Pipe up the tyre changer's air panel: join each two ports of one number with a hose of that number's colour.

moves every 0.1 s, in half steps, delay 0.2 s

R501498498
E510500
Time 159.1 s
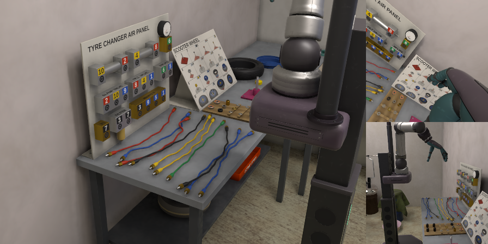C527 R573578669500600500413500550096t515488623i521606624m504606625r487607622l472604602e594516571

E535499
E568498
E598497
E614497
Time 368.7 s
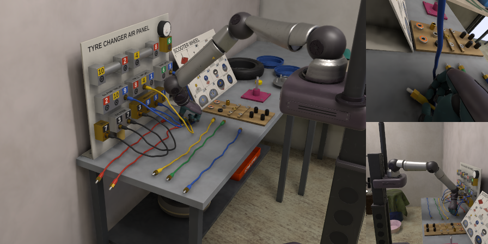C527 R505709655484598514590509544001t517534606i519556608m506544574r490540566l479539560e554596629

Rt502515491i503485490r500500497
Rt502517490i503484489m500500497l501500497
Rm500500497r500500497
Rm500500497r500500497l501501497
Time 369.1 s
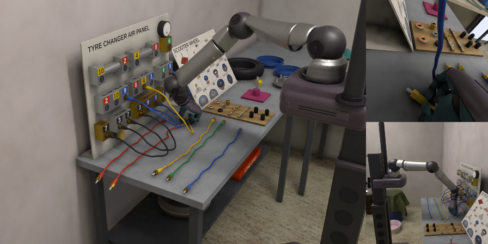C527 R505709655484598514590509544001t517534607i519556609m506544572r490540564l479539558e554596629

Rm500500497r500500497
Rm500500497r500500497l500500498
Rm500500497r500500497l500500498
hold
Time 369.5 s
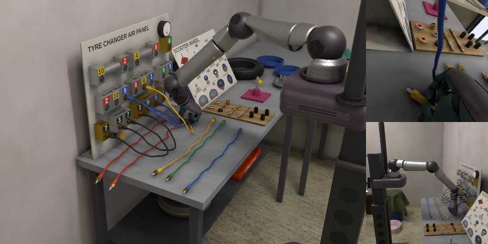C527 R505709655484598514590509544001t517534607i519556609m506544569r490540561l479540555e554596629

Rm500500497r500501498l500501498
hold
R501488495
R498472489500502500500m500501498r499501499l500501499
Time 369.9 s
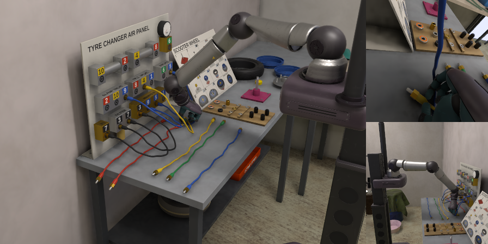C527 R505709655484598514590509544001t517534607i519556609m506544565r490540558l479540553e554596629

R497450483500504500500
R494434478501506502500e507458505
R494422473501506502500r500501499l500501499
R496416470504508502500
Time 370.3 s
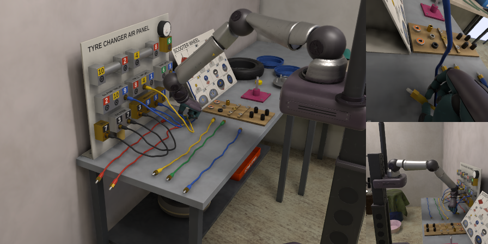C527 R505704653484598514590509542001t517534607i519556609m506545563r490541557l478541552e554593629

R501418465504510502500
R507420461504514502500
R521428456503522505500
R536438451503528505500
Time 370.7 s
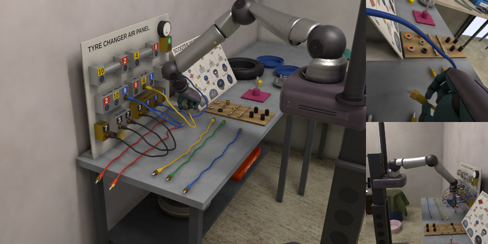C527 R504690648483597517592509538001t517534607i519556609m506545562r490542556l478542551e556583630

R550452446503534505500
R557466444501536506500
R563482441500536504500
R563496438499536503500
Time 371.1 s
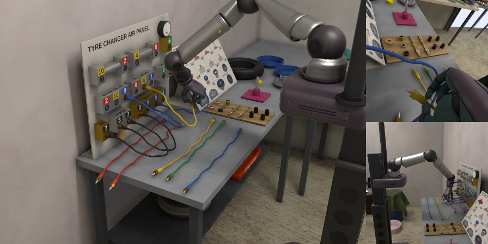C527 R510679640483596521597512522001t517534607i519556609m506545562r490542556l478542551e559573630

R561510437498534501500
R558520436498532501500
R556528437496528500500
R554536438496526500500
